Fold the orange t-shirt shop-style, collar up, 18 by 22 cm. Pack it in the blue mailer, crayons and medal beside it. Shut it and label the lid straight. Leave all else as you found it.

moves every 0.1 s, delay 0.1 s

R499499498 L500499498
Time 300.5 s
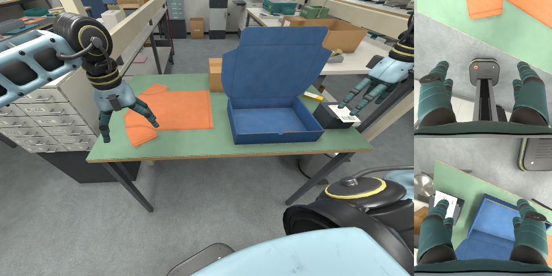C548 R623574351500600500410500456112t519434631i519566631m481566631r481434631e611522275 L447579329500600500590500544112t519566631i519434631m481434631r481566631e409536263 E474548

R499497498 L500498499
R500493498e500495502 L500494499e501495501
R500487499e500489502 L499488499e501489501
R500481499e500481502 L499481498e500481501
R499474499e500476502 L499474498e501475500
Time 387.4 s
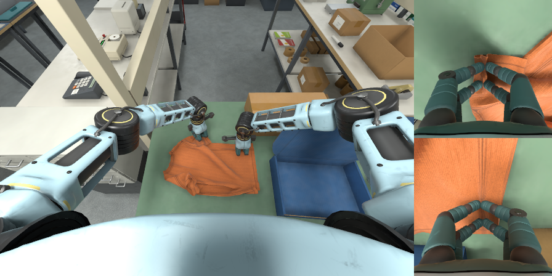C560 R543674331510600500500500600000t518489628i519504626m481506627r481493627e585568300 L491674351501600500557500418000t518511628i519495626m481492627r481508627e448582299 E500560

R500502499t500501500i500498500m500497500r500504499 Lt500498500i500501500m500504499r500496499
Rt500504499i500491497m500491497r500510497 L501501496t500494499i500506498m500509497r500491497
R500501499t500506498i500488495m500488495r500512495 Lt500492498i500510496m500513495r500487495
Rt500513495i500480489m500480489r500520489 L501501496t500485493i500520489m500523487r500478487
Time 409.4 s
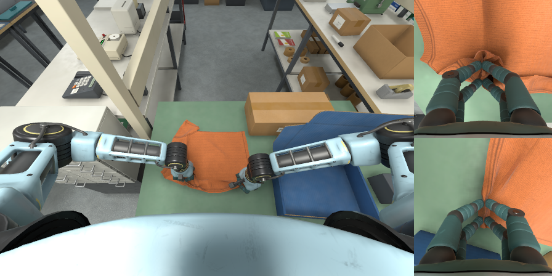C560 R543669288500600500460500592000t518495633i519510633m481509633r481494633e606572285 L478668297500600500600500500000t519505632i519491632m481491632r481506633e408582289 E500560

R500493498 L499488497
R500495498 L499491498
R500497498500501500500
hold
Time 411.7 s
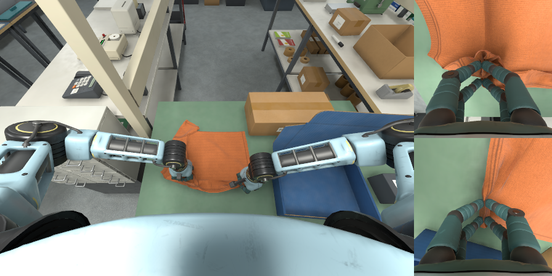C560 R543667288500600500463500593000t518495633i519510633m481509633r481494633e607571285 L477663296500600500600500501000t519505631i519490633m481491632r481506633e407580289 E500560

R501501495500507500500 L496495484500494500500
R501501494500507499500 L495495482500493500500
R501501494500508499500 L495495481500492500500
R502501494500508500500 L494497480500491500500
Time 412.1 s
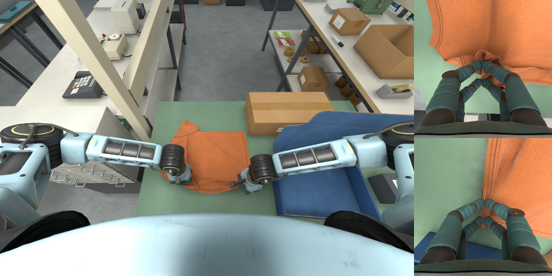C560 R543667287500600500469500595000t518495633i519510633m481509633r481494633e608572284 L476662292500600500600500507000t519505631i519490633m481491632r481506633e405580287 E500560

R502502494500509500500 L495500480500491500500e495501495
R502502494500509500500 L495503480500491500500
R501502494500509500500 L495504480500491500500
R501501494500508500500 L495505481499491500500
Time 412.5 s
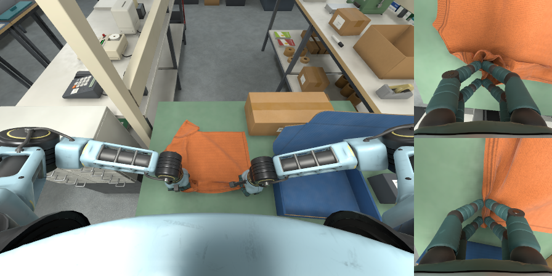C560 R544668285500600500478500598000t518495633i519510633m481509633r481494633e609573283 L474662286500600500599500517000t519505631i519490633m481491632r481506633e403581285 E500560

R501501494500508500500 L496505482499491500500
R502501494500507500500 L496505483500492500500
R502501495500506500500 L496505485500493500500
R501501496500504500500 L497503489500495500500
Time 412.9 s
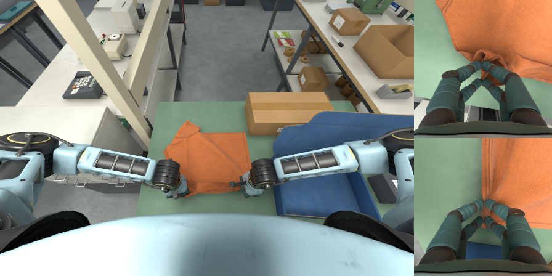C560 R544669283500600499488501599000t518495633i519510633m481509633r481494633e609574281 L473664280500600500596500527000t519505631i519490633m481491632r481506632e401583282 E500560

hold
hold
hold
L500500499
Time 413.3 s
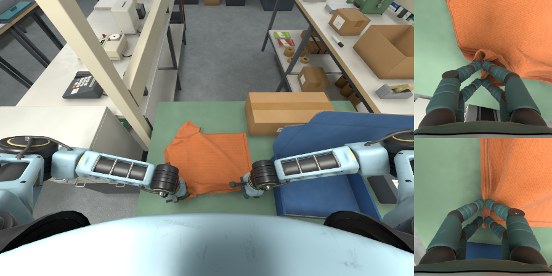C560 R544669283500600499491501600000t518495633i519510633m481509633r481494633e610574281 L472665278500600499595500531000t519504631i519490633m481491632r481506632e401584282 E500560

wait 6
R500500500501501500500 L500502497500499500500
R500501500501502499500 L499505496
R500502500501503499500 L499508494501498500500
R500503500500503500500 L499509494
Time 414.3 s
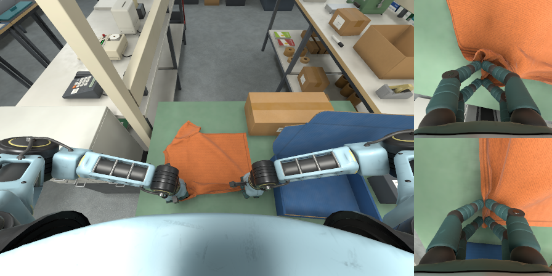C560 R544670283500600500492500600000t518495633i519510633m481509633r481494633e609575281 L472666277500600499595500532000t519504631i519490633m481491632r481506632e401585281 E500560

R500503500500503500500 L499509494501498500500
R500503500 L499508494
R500503500500502500500 L498508494500498500500
R500503500501502500500 L498508494500498500500
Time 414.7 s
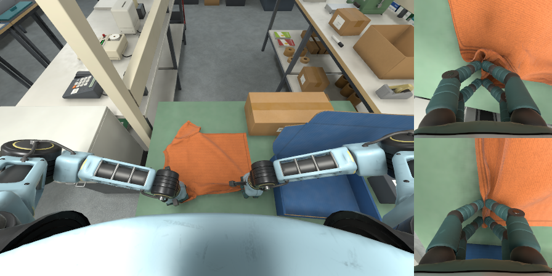C560 R544671283500600500495500600000t518495633i519510633m481509633r481494633e609575281 L472669275500600500594500533000t519504631i519490633m481491632r481506632e401586280 E500560

L499506495
hold
R500501499500501500500 L500501498
hold
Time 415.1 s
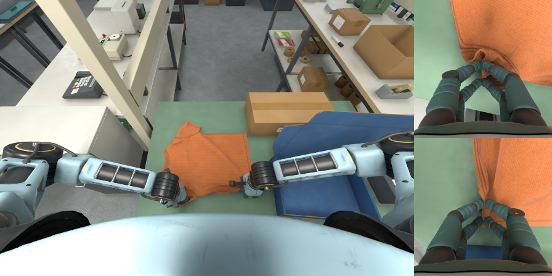C560 R544671283500600501496499600000t518495633i519510633m481509633r481494633e609576281 L472670274500600500594500535000t519504631i519490633m481491632r481506632e401587280 E500560

hold
Li500539472
Ri500462474m500463474r500537472 Lt500476485i500538473m500537474r500463473
Rt501517489i500472483m500473483r500526482 Lt500486491i500527482m500526483r500475482
R500499498t501497496i500494494m500496494r500502494 Lt500507498i500503494m500502495r500501495
R499499497t501483498i500512498m500513498r500484498 L500499498t500518500i500485498m500483499r500520499
R499499496500501500500t501481499i500516499m500516499r500481499 Lt499524501i500481499m500479499r500523499
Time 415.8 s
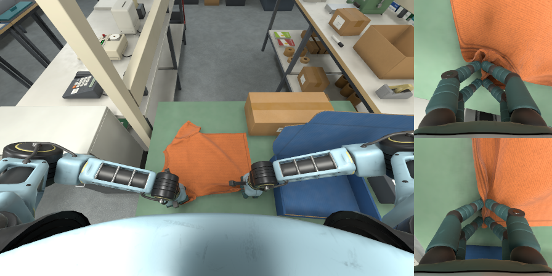C560 R544671283500600500497500600000t518493631i519509631m481509631r481493631e609576281 L472670274500600500594500535000t519507629i519490631m481491630r481507631e401587280 E500560

R499499496t500482501i500517501m500517501r500481500 Lt500521501m500479500r500522500
R500499496t500493501i500509501m500508501r500491501 Lt500510500i500490500m500490500r500511500
R500500496500501500500t500499500i500503500r500497500 L499499498t500503500i500497500m500497500r500503500
R500500495r500501500
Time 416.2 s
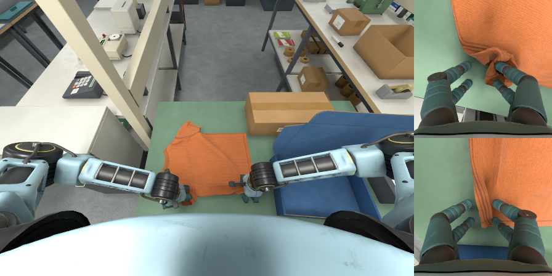C560 R544671282500600500498500600033t519475631i519524631m481524631r481475631e609576281 L472670274500600500594500535040t519529631i519472631m481471630r481528631e401587280 E500560

R500499495500501500500i500499500m500499500r500501500
R500499495 L500499498
R500499496
R499499496500501500500 L500499498
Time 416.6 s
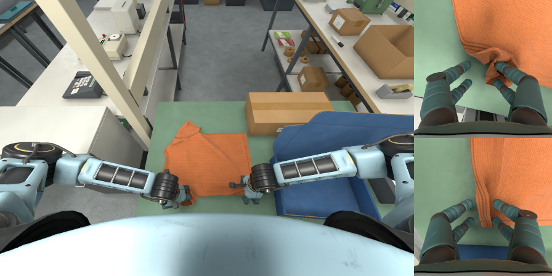C560 R544671281500600500499500600032t519476631i519524631m481524631r481476631e609576280 L472670274500600500594500535041t519529631i519472631m481471631r481528631e401587279 E500560

R499499496
hold
hold
R500500498
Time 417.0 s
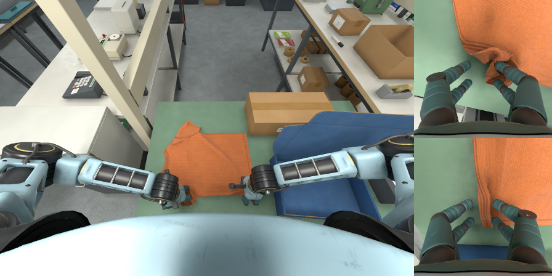C560 R544671280500600500499500600032t519476631i519524631m481524631r481476631e609577280 L472670273500600500594500535041t519529631i519472631m481471631r481528631e401587279 E500560

hold
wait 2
R501497494 L499495496500499500500
R501495489 L499490493
R502491486 L498485489500498500500
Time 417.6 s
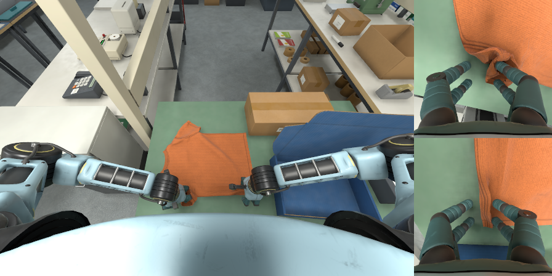C560 R544670279500600500499500600032t519476631i519524631m481524631r481476631e610577279 L471668273500600500594500535041t519529631i519472631m481471631r481528631e400587279 E500560

R502487488500501500500 L498483488500497500500
R503483493 L497480489500497500500
R502479498 L497479491500497500500
R502477501 L498477492500497500500
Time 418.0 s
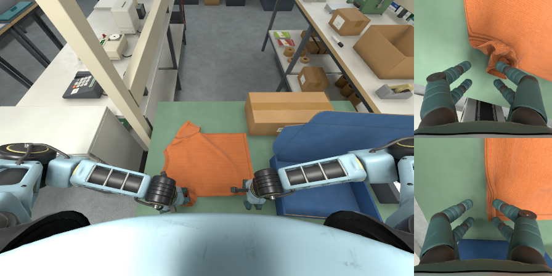C560 R545666276500600500500500600032t519476631i519524631m481524631r481476631e612575278 L471663270500600500593500538041t519529631i519472631m481471631r481528631e399586278 E500560

R502477502 L498478493500496500500
R501478502 L498479494
R501480502 L498482495500497500500
R501486501 L498487496
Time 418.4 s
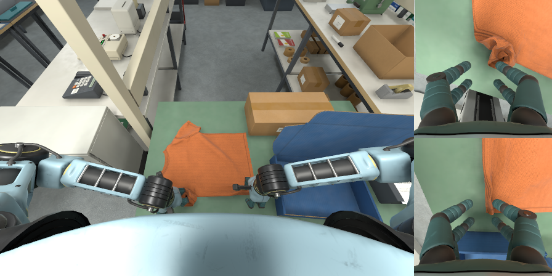C560 R546658277500600500500500600032t519476631i519524631m481524631r481476631e615571276 L470656268500600500591500541041t519529631i519472631m481471631r481528631e396584277 E500560

hold
hold
hold
hold
R500505501t500504500i500496500m500495500r500505500 L502507498500504500500t500495500i500505500m500505500r500495500
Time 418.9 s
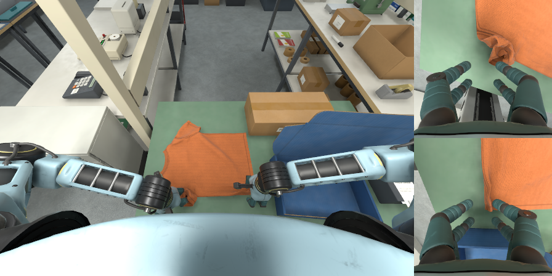C560 R546657277500600500500500600032t519476631i519524631m481524631r481476631e615570276 L470654267500600500591500542041t519529631i519472631m481471631r481528631e396583277 E500560

R500511502 L504515498500507500500t500490500m500510500
R500516503t500504500i500496500m500495500r500505500 L506520497500510500500t500496500m500504500
R500517503m500497499r500503499 L506522497500511500500t500496500i500505500m500504500r500496500e513507508
R500517503t500509497i500486495m500486495r500514495 L506523497500512500500t500497500i500505500m500503500r500496500e513507508
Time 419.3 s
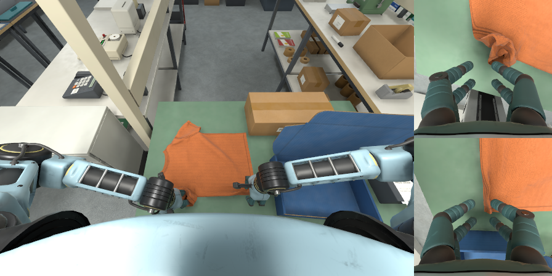C560 R546660278500600500500500600024t519480631i519520631m481519631r481480631e614571276 L471658267500600500594500535030t519522631i519476631m481478631r481524631e397585278 E500560

R500517503500499501500t500503499i500495498m500494498r500506498 L506523498500512500500t500499500i500501500m500501500r500498500
R499518503t500509497i500486495m500485495r500515495 L506523498500512500500t500494499i500509498m500509498r500491498
R499517503t500497502i500505503m500506503r500494503 L506522497500511500500t500499500i500501500m500502500r500498500
Ri500506503m500507503r500493503 L504516498t500494498i500510497m500509497r500491497
